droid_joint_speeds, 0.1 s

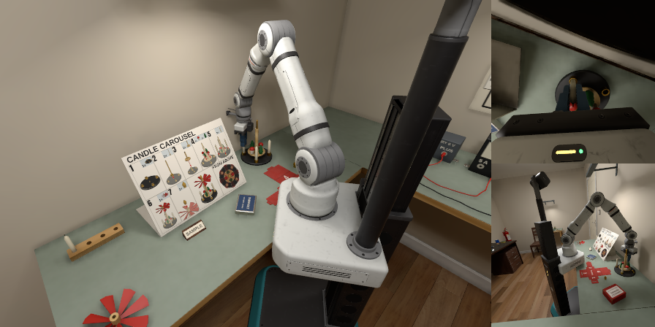R joints 53 38 107 0 36 -42, 370 -417 79, 0 1 -100, -21 -98 -1, 12. Torso joints 519. Base. Camera 156 649 725, 15 -80 -58, -98 -18 -1

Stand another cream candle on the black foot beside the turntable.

[0.01, 0.08, -0.01, 0.00, -0.07, -0.01, 0.92, 0.000, 0.000, 0.000, 0.00]
